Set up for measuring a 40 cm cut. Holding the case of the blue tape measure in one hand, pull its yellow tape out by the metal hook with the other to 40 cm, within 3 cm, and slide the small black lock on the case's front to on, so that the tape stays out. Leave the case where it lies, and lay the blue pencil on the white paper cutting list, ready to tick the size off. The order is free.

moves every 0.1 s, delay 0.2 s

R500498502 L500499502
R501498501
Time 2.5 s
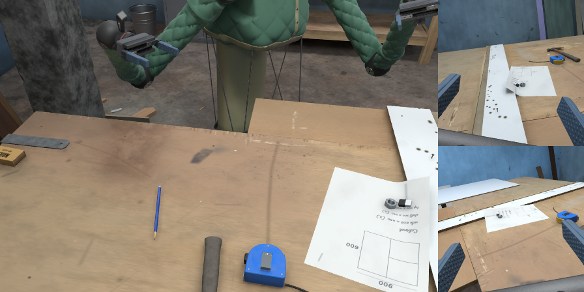C539 R455620498580507440441491420110e407699625 L650612536471508405410532530110e680707663

R501499500499500501500
R503500499498499502500
R504500498497499503500
R506501496496499504500
R508502494495499505500
R510502492494498506500
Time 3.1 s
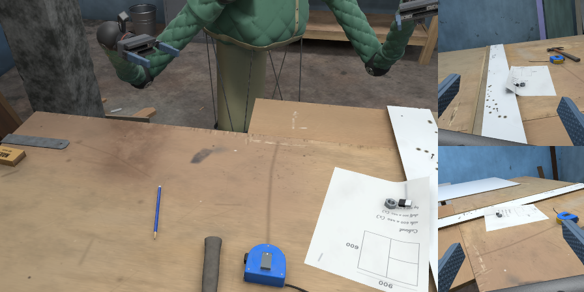C539 R456621497580508441442486420110e407699624 L649612536471508405410532530110e680707663

R511503490492498507500
R513503489491497508500e503503482
R515504488490497510500e504502480
R516504487489497511500e503501479
R519505486488496512500e502500478
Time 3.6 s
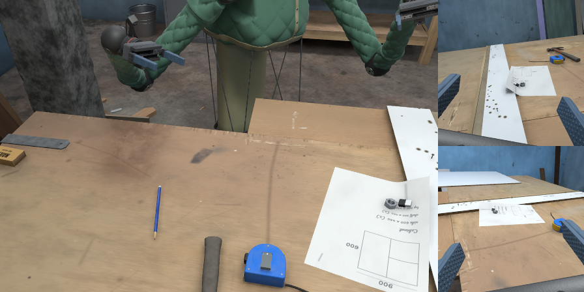C539 R462623491581510443448468421110e408700616 L649612536471508405410532530110e680707663

R521506485487495512500e502500476
R522505484486495513500e502499475 L501498501
R523506483484495515500e503498474
R524506482483494516500e503497472
R526505482482493517500e504497470
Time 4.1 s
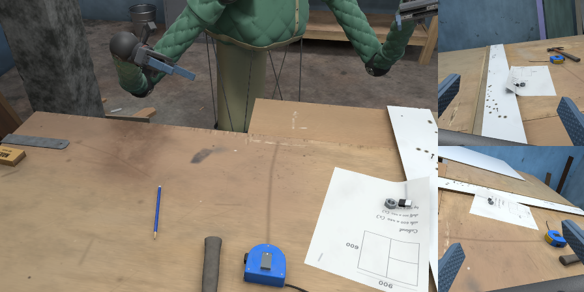C539 R473627482583516446465440428110e410700604 L650612536471508405410532530110e680707663

R527506482482493517500e504496470
R529505482481492518500e504495469
R529506482480492519500e504494469
R529505482478491519500e504492469
R530505481477490520500e505491468
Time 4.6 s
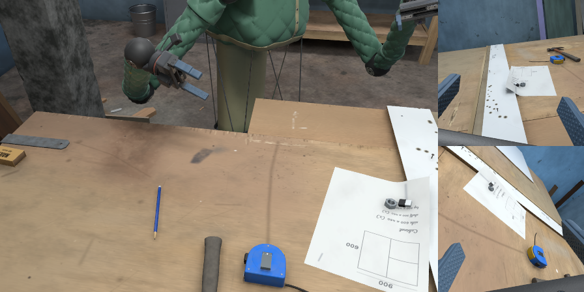C539 R488631472583525451498413452110e412698589 L650612536471508405410532530110e680707663

R531505481477490522500e505490466
R531506482476489522500e505489466
R530505482475488523500e505488467
R529505482475487524500e505486467
R528504483475487524500e504484467
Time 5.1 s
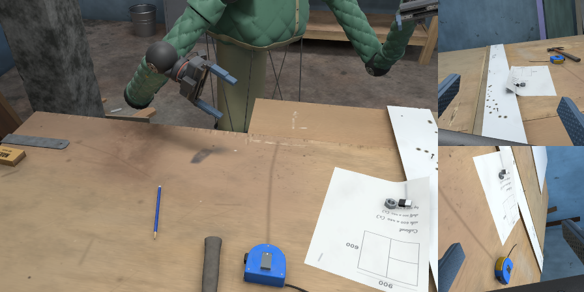C539 R504636461581536454539408495110e415693572 L650612536471508405410532530110e680707663

R527505483475486524500e504484468 L500499502
R525505483474485525500e505483469
R523504484475485526500e505482470
R521504484475484526500e504481471
R518503484475484526500e503480472
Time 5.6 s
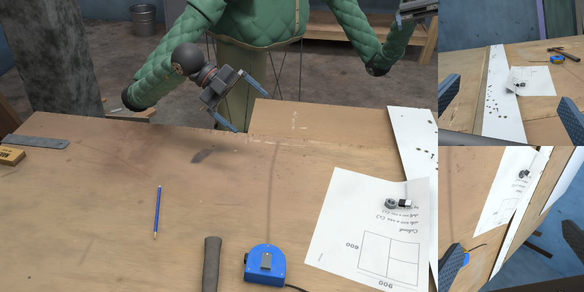C539 R518639451573550454568443546110e417684556 L650612536471508405410532530110e680707663

R516504484476484527500e503479473
R514503484477483527500e504479475
R512503484477482528500e503478476
R509503484478483528500e503478477
R506502484479483529500e502478478
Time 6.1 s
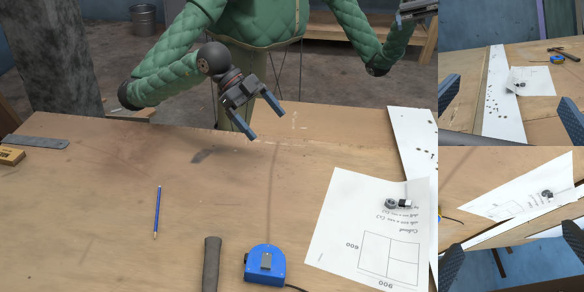C539 R527642441560562449561506579110e418673543 L650612536471508405410532530110e680707663

R503501484480483529500e502477480
R501501485481483528500e502478482
R498500485483483528500e501479484
R496499485484484528500e501479485
R494498484485485528500e501479486
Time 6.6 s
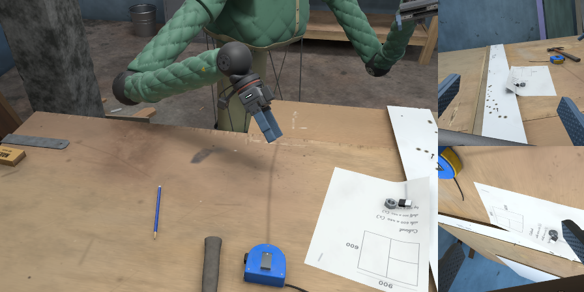C539 R530645432543569441516558580110e417660534 L650612536471508405410532530110e680707663

R492498485486485528500e502481487
R490497486487486528500e501482489
R489497487489487526500e501483490
R487496487490487526500e501484491
R487496487491488525500e501485492
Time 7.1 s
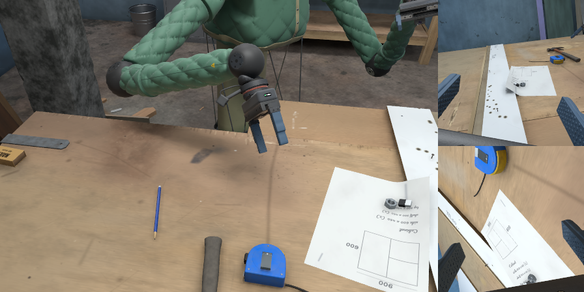C539 R526645423524570432461571559110e415648528 L650612536471508405410532530110e680707663

R486495488492489525500e501486493
R485495489493490524500
R485495491494491522500
R485494491495492521500
R485494492496492520500
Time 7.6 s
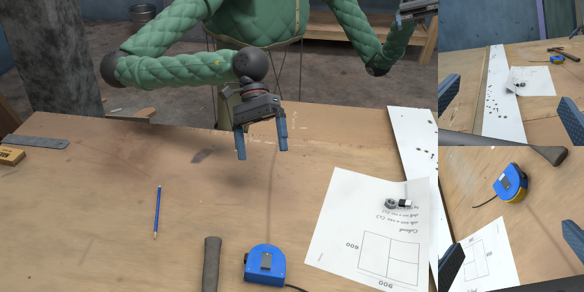C539 R518644416508566426422551537110e413638526 L650612536471508405410532530110e680707663

R486494492497493519500
R487495493497494517500
R488495494497495515500
R488495496498496514500
R490495497499496512500
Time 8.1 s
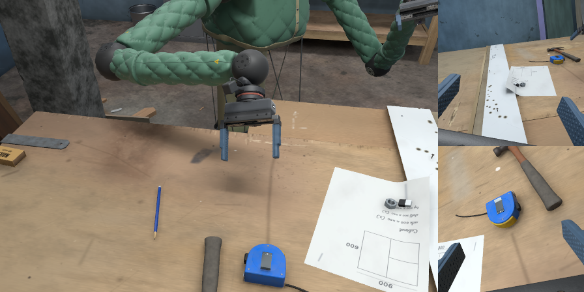C539 R511642411495562421405522523110e412632525 L650612536471508405410532530110e680707663

R491495497499497510500
R493496498499497508500
R495496499499498506500
R496496499499499505500
R497497500499499503500
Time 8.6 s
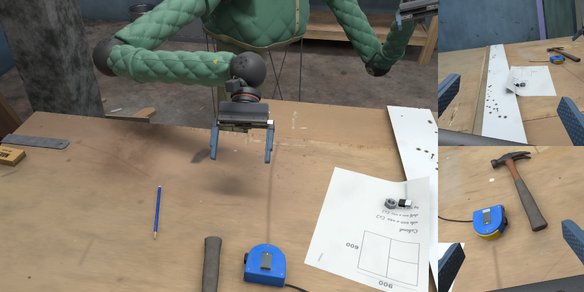C539 R506641409489558420401504517110e411629525 L650612536471508405410532530110e680707664

hold
hold
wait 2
R500497502
R500496503
hold
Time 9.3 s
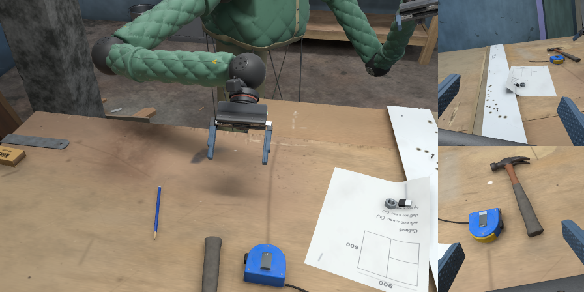C539 R505640408488557419401500515110e410629525 L650612536471508405410532530110e680707664

R500496502
R500497501
hold
R501499501
R504503495
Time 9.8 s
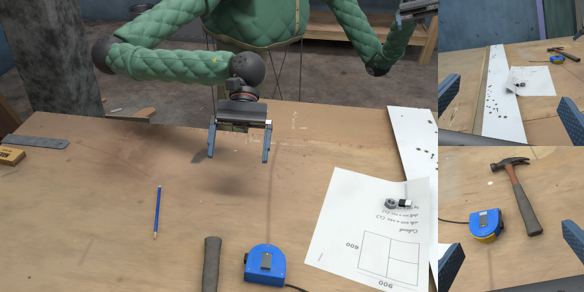C539 R505640408488557419401500515110e410629525 L650612536471508405410532530110e680707664

R507508487
R512516477
R517522470
R520525465
R519524464
